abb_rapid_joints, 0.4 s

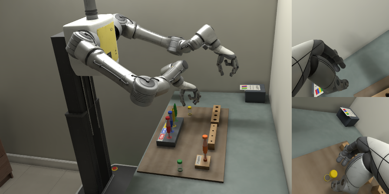R joints 58 31 -68 103 -146 68 -124, 542 44 86, 0 0 -100, 88 48 0, 46, tips 13 19 134, 26 82 135, 7 82 135, -11 43 71. L joints 58 26 -46 94 30 -91 59, 740 61 258, 0 0 -100, -100 0 0, 28, tips 15 -29 134, 26 -72 136, 7 -73 135, -11 -44 71. Torso joints 851. Camera 770 -1354 793, -29 86 -42, 95 28 -10
T_ROB_R: MoveAbsJ [57.6,31.0,-68.3,103.0,-145.8,68.0,-124.1], vmax, fine, tool0;
T_ROB_R: g_MoveTo 46.0;
T_ROB_R: Set_thumb [13.5,19.4,134.1];
T_ROB_R: Set_index [25.8,81.7,135.2];
T_ROB_R: Set_middle [7.1,81.5,134.9];
T_ROB_R: Set_ring [-10.6,43.5,71.1];
T_ROB_L: MoveAbsJ [58.4,25.6,-46.3,94.3,29.6,-91.4,59.3], vmax, fine, tool0;
T_ROB_L: g_MoveTo 27.7;
T_ROB_L: Set_thumb [15.0,-28.7,134.2];
T_ROB_L: Set_index [25.5,-72.3,135.8];
T_ROB_L: Set_middle [6.7,-72.9,135.5];
T_ROB_L: Set_ring [-10.5,-43.7,70.9];
Set_torso [851.4];

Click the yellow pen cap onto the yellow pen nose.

T_ROB_R: MoveAbsJ [56.1,30.2,-69.7,101.0,-147.8,65.7,-124.0], vmax, fine, tool0;
T_ROB_R: g_MoveTo 33.3;
T_ROB_R: Set_thumb [14.9,26.3,134.1];
T_ROB_R: Set_index [25.8,74.0,135.3];
T_ROB_R: Set_middle [7.1,75.1,134.9];
T_ROB_R: Set_ring [-10.6,43.5,71.2];
T_ROB_L: g_MoveTo 27.8;
T_ROB_L: Set_thumb [15.1,-28.4,134.2];
T_ROB_L: Set_index [25.5,-72.2,135.8];
T_ROB_L: Set_middle [6.7,-72.1,134.9];
T_ROB_L: Set_ring [-10.6,-43.8,70.6];
